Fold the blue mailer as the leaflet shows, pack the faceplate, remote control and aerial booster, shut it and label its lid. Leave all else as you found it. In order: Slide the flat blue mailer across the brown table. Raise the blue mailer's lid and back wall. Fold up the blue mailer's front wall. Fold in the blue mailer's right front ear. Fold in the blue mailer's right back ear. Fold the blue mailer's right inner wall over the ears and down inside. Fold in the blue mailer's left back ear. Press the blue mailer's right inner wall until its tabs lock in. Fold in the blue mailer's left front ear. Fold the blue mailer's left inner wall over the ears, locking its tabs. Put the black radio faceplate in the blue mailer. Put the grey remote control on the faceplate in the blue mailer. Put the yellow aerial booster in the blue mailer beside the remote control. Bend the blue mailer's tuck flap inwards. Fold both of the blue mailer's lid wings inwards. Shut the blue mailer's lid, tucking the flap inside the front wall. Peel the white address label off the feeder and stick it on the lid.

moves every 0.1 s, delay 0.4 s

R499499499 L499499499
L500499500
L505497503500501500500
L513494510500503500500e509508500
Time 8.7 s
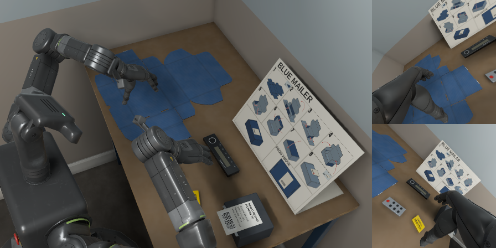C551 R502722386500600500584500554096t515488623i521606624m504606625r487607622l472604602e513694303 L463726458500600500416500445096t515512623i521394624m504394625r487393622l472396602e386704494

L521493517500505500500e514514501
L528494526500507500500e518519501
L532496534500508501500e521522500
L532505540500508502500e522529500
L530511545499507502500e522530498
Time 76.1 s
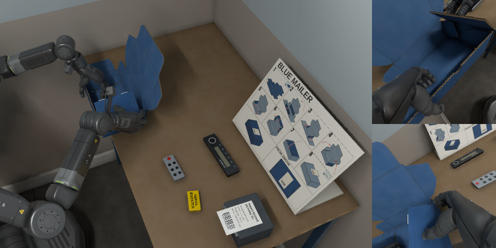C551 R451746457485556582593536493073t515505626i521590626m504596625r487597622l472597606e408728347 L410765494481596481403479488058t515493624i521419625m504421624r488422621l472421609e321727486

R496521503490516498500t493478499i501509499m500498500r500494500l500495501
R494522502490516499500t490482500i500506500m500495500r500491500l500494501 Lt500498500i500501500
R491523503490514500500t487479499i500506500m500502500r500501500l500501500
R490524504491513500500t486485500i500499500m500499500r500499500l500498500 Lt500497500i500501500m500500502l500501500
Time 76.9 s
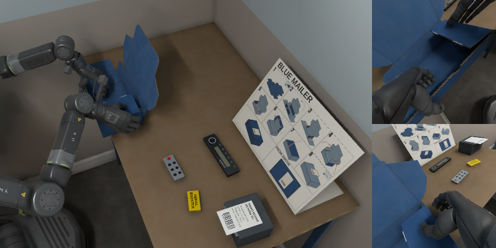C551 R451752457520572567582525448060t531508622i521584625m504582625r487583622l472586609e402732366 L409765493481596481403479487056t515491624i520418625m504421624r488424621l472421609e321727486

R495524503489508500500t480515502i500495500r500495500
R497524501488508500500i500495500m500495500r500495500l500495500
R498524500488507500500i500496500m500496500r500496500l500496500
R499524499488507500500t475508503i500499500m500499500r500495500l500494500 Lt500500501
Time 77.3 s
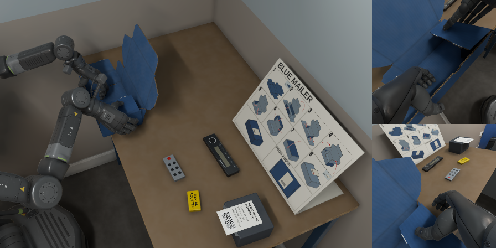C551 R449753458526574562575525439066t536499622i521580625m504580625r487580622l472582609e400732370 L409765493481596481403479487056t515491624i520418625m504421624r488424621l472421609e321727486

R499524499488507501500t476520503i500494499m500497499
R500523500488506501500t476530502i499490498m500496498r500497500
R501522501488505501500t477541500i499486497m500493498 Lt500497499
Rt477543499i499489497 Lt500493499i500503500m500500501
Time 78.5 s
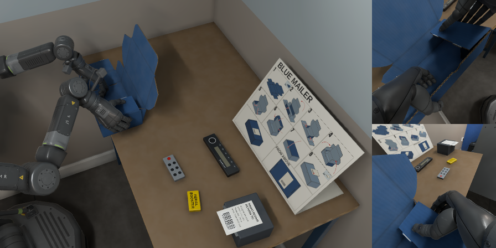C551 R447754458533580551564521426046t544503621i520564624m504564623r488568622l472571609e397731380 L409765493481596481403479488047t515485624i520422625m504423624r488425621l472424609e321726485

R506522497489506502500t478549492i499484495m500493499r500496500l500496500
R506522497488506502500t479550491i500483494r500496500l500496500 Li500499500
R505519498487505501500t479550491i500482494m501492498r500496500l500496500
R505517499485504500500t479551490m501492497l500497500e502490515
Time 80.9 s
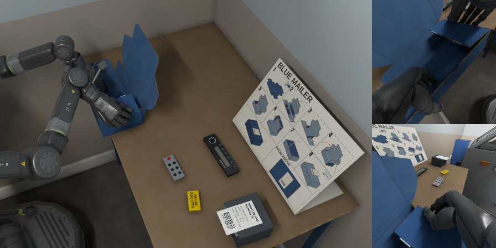C551 R448753457543585530558500419000t541548614i522557626m504554625r487555621l472550609e398725389 L409765493481596480403478488050t515489625i521422625m504425624r488428621l473425609e321726485

R502524501i499487495 L496514500t500500499i500498501m500497502r500497501l500497501
R503519501t477496506i498486495 Lt500499500i500497501m500495502r500493501l500494500
R506511502t477497505m501493497 L495514499t500504500i500491500m500489502r500491501l500489500
R509503503t478498504i499485494r500499500 L494514499t500505500i500491500m500488502r499485500l500488499
R510497503t480499503 Li500490500m499487502r499484500
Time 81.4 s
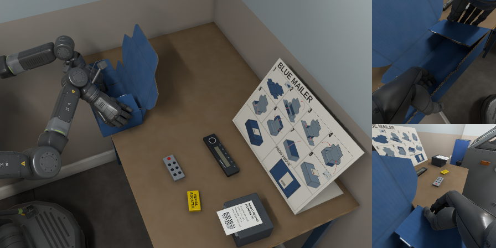C551 R448753457543585530558500419000t541548614i522557626m504555625r487555621l472550609e398725389 L409765493481596480403478488050t515489625i521422625m504425624r488428621l473425609e321726485

R510493502499499504500t485498503i499488495 Li500490500m499487502r499483500l500497500
R507495501502497504500t489497503i499495498m500498499r500502500l500502500 Li500490500m499486503r499484500
R505496500506495504500t490493504i500503500m500504500r500504501l500506500 Li500489500m499485503r499483501
R503498500508493504500t491486505i501512501m499512501r500509501l500512500 Li500488500m499484503r499482501
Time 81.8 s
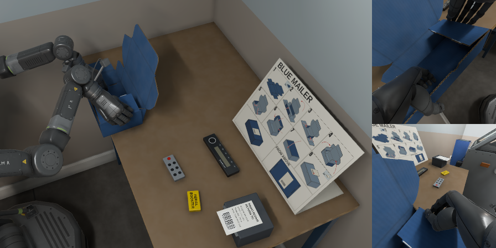C551 R451750458540587529558500419000t530545618i521552625m505553625r487555621l472550609e399723391 L408765493481596480403478488058t515493624i521419625m504421623r488422620l472411609e320727486

R504500499509493504500t492490505i500508501m499508501r500504501l500509500 Li500489499m499483502r499483501
R504503500508492505500t492484504i500510501m500510501r500507500l500509500e505506482 Li500490499m499482502r499483500
R504504501508492505500t492486503i500504500m500503500r500502500e505506482 Lm499482502r499482500
R504505502508492506500t491479502i500508500m500507500r500507500l500509500 Lm499481502r499481500
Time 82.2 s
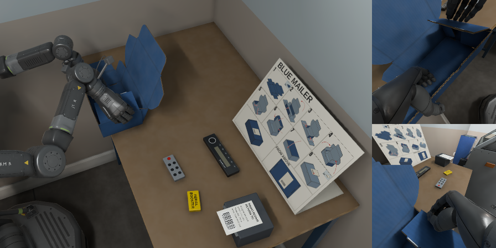C551 R452748458534588535562507422000t524543620i521554625m505554624r487557621l472554609e401723389 L408764493481596480403478487061t515494624i521416626m504419624r488418620l472411609e320727486

R503506502509492506500t491482503i500501500m500501500r500501500l500503500 Lm499480502
R503506502509492505500t492476502i500505500m500506500r500506500l500507500 Lm499479502r499481500
R503507503508492505500t492480502i500502500m500502500r500502500l500502500 Li500497500m499478502r499480500
R503507504508492505500t494477500i500507500m500507500r500507500l501507500 L499516500i500499500m499477502
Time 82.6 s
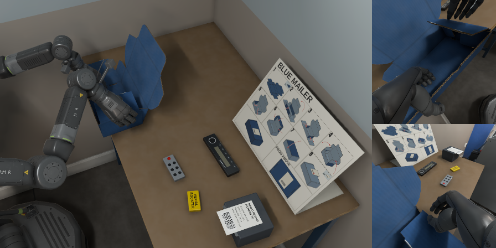C551 R453747458524585548569519430012t519537622i521564625m504564625r487564621l472565609e403725382 L407764493481596480403478487064t515494624i521411625m504418624r488416621l472411609e319727486

R503507504508492505500t495485499i500502500m500502500r500502500l501502500 Li500501500m499477501r498480499
R503507504508493505500t496484498i500507500m500507500r500507500l500507500 Li500505500m499476501
R504506503507493504500t498491499i500504500m500504500r500504500l500504500 Li500506500r498481499
R504505503506494502500t499490499i500508500m500508500r500508500l500508500 Lm499477500
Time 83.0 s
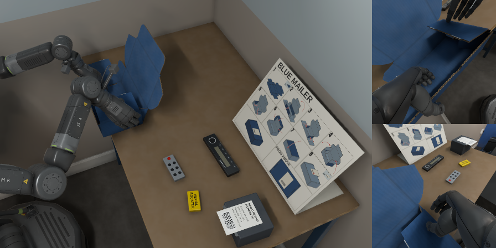C551 R453748458511578561575534443037t513518625i521570625m504570625r487570622l472572609e403728374 L408764493481596481403478487067t515494624i521407625m504417625r488414621l472411609e320727486

R505503503505494500500t500493499i500508500m500508500r500508500l500508500 Lm498477500
R504503502504495499500t501496499i500507500m500507500r500507500l500507500 Lr499489499
R504502502503496498500t502498500i500507500m500506500r500507500 Lt499498500i500501500m499487500
R503502503503496498500t502500501i500504500m500504500r500504500l501502500 Lt500493500i500504500m500501501r500508501l500504500
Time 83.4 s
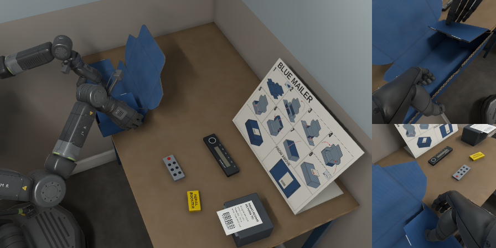C551 R453749459501573569577543454057t511504623i521575626m504575625r487576622l472578609e403729371 L408764493482596481403479487066t515494624i521412625m504413625r487409621l472411609e319727486

R504502503503496498500t502500501i500505500m500505500r500505500l501503500 Lt500487500i500507500m500506501r500516501
R504502503502496498500t502501501m500504500 Lt501484499i500509500m500508501r500517501
R504502503502496498500t502500500i500505500m500505500r500505500l500505499 Lt500491499i500504500m500505501
R503501503503496498500t501501500m500504500l499505498 Lt500497500i500502500m500506502r500513501l500504500
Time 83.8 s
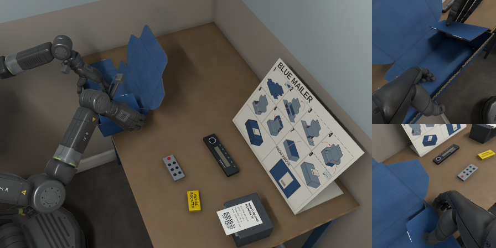C551 R454749460497568573581544462072t513498623i521585626m504585625r487586622l473587609e403731367 L409764493483597481403481487068t515492624i521414625m504405624r487400620l472412610e319728486

R502501502503496497500t501501500i500504500m500504500r500504500l499505498 Lt500499500i500502500m500508502r500510501l500506500
R501501503503496497500t500500501i500504500m500504500r500504500l499505498 Lt500501500m500507502
R502501503502496497500 Lt500502500i500501500r500503500
R502500503503496498500t499498501i500504500m500504500r500504500l499506497 Li500499500
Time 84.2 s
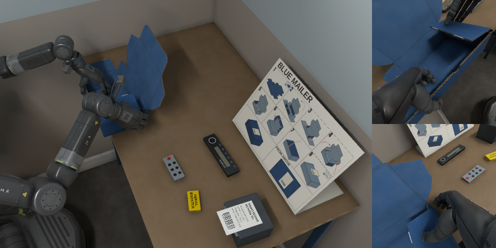C551 R456750461494566575584544468078t515497624i521590626m504590625r487590622l473590609e403731366 L410764494483597481403480488050t516480624i521422625m504409623r488414621l472415609e320727486

R502500503503496498500 Lt499502501m499504503
R501500503502496498500t499498500i500504500m500504500r500504500l500506498 Lt499502501
R501500503501497498500e503498497 Li500499500
hold
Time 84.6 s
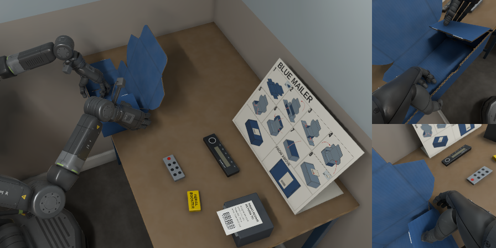C551 R457750462492563577587542475084t516496624i521594626m504594625r487595622l473593608e403731364 L410764493482596480403480488050t516483624i521423625m505412623r488422622l472421609e320727486

hold
hold
Li500499500
Rt499500500 Lt500500499m500500502
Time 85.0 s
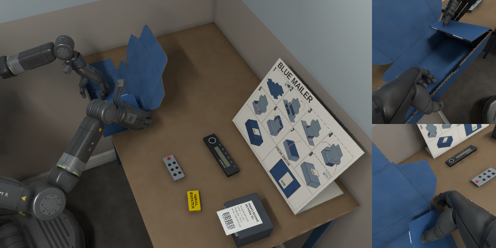C551 R457750463489561579589541481090t516494624i521599626m504598625r487599622l472598605e404731362 L409765493482596480403479488052t515486625i521422625m504415623r488422621l472421609e320727486

R498499502t499501500
hold
hold
Lt500500501
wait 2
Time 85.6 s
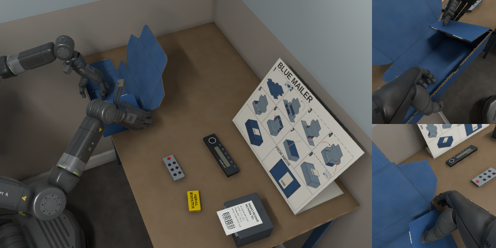C551 R457750463489561579589541481090t515494625i521599626m504599625r487599622l472599605e404731362 L410765493482596480403479488053t515486624i521421625m505415623r488422621l472421609e320727486

R500500501501499500500t499499500i500501500m500501500r500501500 Lt500499500
R501500502502498500500t499497499i500503499m500503500r500503500l500502499
R503501502503496499500t499496499i500503500m500504500r500504500
R503501503504495499500t499496499l500502499
R503502503505494500500t499496499i500501500m500502500l500502499
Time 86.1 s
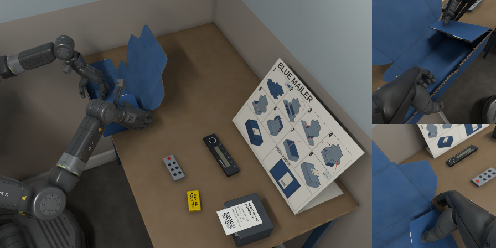C551 R457750463489561579589541481089t515495624i521599626m504599625r487599622l472599605e404731362 L409765493482596480403479488054t515487625i521421625m505415623r488422621l472421609e320727486

R501502504507494501500t499500500i500498500m500499500r500498500l500500501
R499501504509495501500t499502501
R497501504510496500500t500506501i500497500m500497500l500501500
R495500502507499500500t500506501m500499500r500497500l500498501
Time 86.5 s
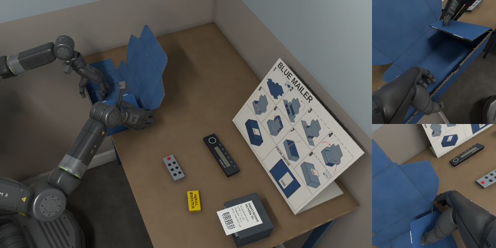C551 R458750464485557581590541488096t515490623i521603625m504602625r487603622l472601604e404731361 L409765493482596480403479488054t515487624i521421625m505415623r488422621l472421609e320727486

R494499500503502499500t501517503i500493502m500497501r500495500l500496502
R493498499500504499500t501531501i499485502m500492500
R493498499500504499500t501542498i499478502m501488500r500496500l500496502
R493498499500504499500t501533496i499481501
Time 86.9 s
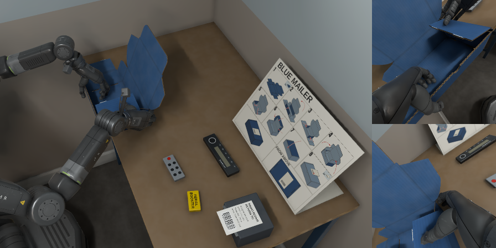C551 R458751465478546586590543500093t515492624i521600625m504601625r487601622l472601604e404732359 L409765493482596480403479488054t515487624i521421625m505415623r488422621l472421609e320727486

R493498499500504499500t501531489i500473495m500478498r500495500l500496502
R493498499500504499500t500516492i500481495m500481498r500496500l500492502
R493499499500504499500t499508495i500487496r500497500l500492502
R494500499499504499500t498492503i500501500m500496500r500499500l500497501
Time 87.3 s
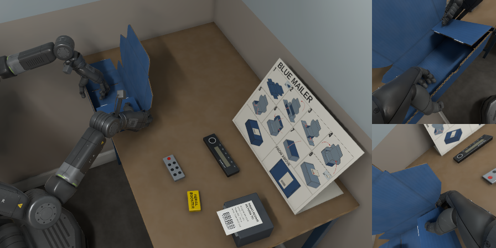C551 R456750464483545587590543496047t517526625i520584627m504592625r487596622l472596607e401734358 L409765493482596480403479488054t515487624i521421625m505415623r488422621l472421609e320727486

R495499500499503499500t497473507i501514502m500506501r500498500
Rt497464506i501522502m500512501r500497500l501501500
Rt498466503i501519501m500512500l500502500
Rt498474500r500497500l500502499
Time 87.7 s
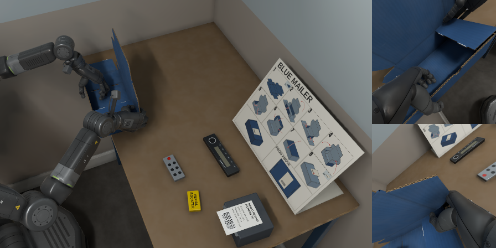C551 R454750463489545588591541490011t518545618i520565624m504576624r487593622l472587609e398736357 L409765493481596480403479488053t515487624i521421625m505417623r488423621l472421609e320727486

Rt499483498i500505499m500502500
Rt499490498r500497500
Rt499500500i499500500r500499500
Rt500516502i500493501m500497500r500498500l499504499
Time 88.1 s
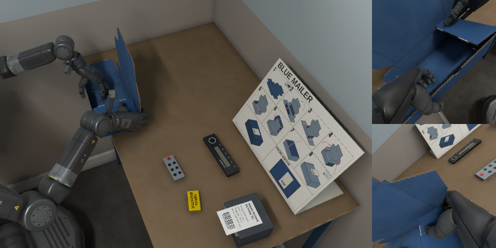C551 R453749463491546588591540489070t516504625i521588626m504589625r487592622l473590609e397737357 L409765493481596480403479488053t515487624i521421625m505417623r488423621l472421609e320727486

Rt501527501i500488500m500495499r500497500
R499500501t501530499i500487500m500494499r500496500l499498500 Lt500501500i500497500m499497502r499496501l500497500
R498500501500500499500t500516499i500494500m500497500r500497500 L491514500t500502500i500496501m499498503r499494501l500494500
R498501501499501496500t499510498i500491499m500489500l500491500 Lt500508500i500491500m499494502r500491501l501492500
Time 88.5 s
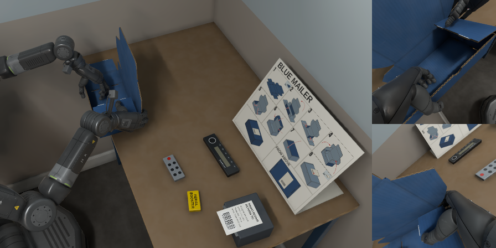C551 R453749463491546588591540489078t515496624i521590625m504589625r488592622l473587610e397737357 L409765493481596480403479488053t515487624i521421625m505417623r488423621l472421609e320727486

R498501500499502494500t499503499l500492500 L490514500t500508500i500492500r500488501l500491499
R497502500498502493500t499496500i500499500m500495500l500498500 L491514500t500508500i500491500m499494503r500488501
R498503500496502493500t498492501i500505501r500492500l500500499e497502499 Li500492500m498494504r499486500
R499504500491503495500t498484501i500513501m500506500r500496500l500507500 Li500493500m498495504r499485500
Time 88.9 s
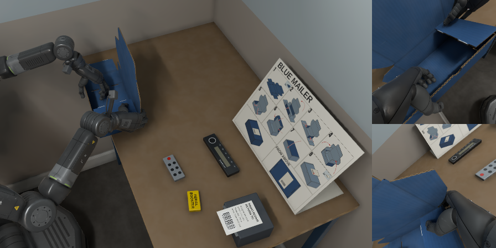C551 R453750463491546588591540489042t517524624i521577625m504585625r488591621l472586610e397737357 L409765493481596480403479488057t515489624i521418625m505416623r488422621l472416609e320727486

R500505500486504496500t498492500i500504500m499500500r500490500l500501500 Lm498494504r499484500
R499505499483505497500t498489500i500508500m500504500r499496500l501503500 Lm498493504r499486500
R498505499483507497500i500504500m500501500r499495500 Lt500498500m498498503r499493501l500502501
R497506498483510497500t497489500i500510500m500508500r499502500l501505500 Lt500493500i500503500m499500501r499502501l500505501
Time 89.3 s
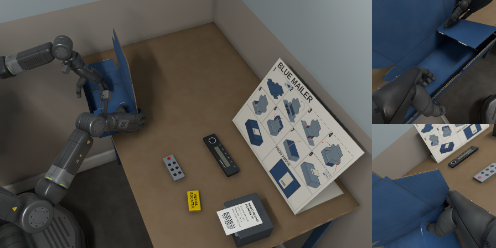C551 R453751462499551586594529484047t516518624i521578626m504580625r488587622l472583609e395738357 L408764493482596480403479488072t515498624i521409626m505413624r488415621l472409608e319728486

R497506498485511496500t495488499i501511499m500509500r499506500l500506499 Lt500491500i500505500m499501500r500503501
R497505498488510496500t493490499i501509499m500507500r500507500e501496514 Lt500492500i500505500m499502500r500504500l500504500
R498503499491508497500t493495499r500505500l500504499e504495509 Lt500493500i500505500m499503501r500505501l500503500
R500502499494505498500t493499499i500498500 L493515500r499506501l500503500
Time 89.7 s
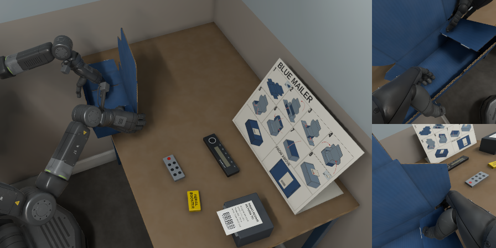C551 R453753460509568573593521469065t520505625i521587626m504584625r488584622l473587609e395737364 L408764493482596480403479488070t515497624i521408625m505415625r488413621l472411609e319728486

R500502499i499496501 Lt500498500i500501500
Rt493503500 Lt500501500
Rt493504500 Li500499500m499500501
Rt493505500i500499500 Lt500502500i500498500
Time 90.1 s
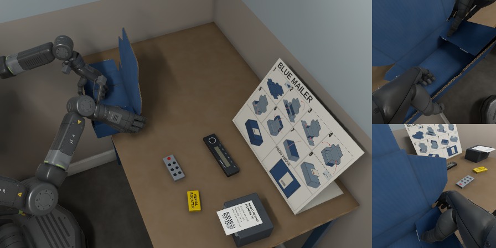C551 R453755459519576563589513457082t517496624i522595625m504591625r487591622l473592608e396736368 L409764493482596481403479488059t515489624i521414625m505417624r488415621l472416609e319727486

Rt493506500
R499502498499502500500t493506500
R496503496499505500500t494506500l500498501e501500500
R494504494498508500500t498505501r500498500e500500501
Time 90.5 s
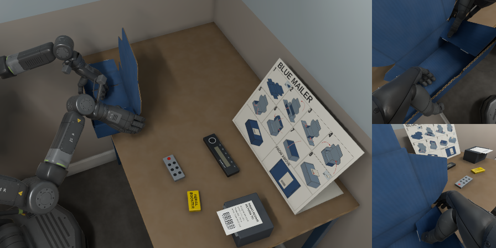C551 R453755459519576562589513456080t516497624i521592626m504591625r487592622l473593608e396736368 L409764493482596480403479488060t515491624i521414625m504418624r488416621l472417609e320727486

R493504494498509500500t499512501i500496500m500497500r500495500l500497501
R494505496499509501500t499522500i500490500m500494499l500497501 Lt500500501
R494505497499508502500t499535497i500484500m500491499r500496500l500497501
R496505497499507502500t498533495i500485499m500491499r500496500l500496500
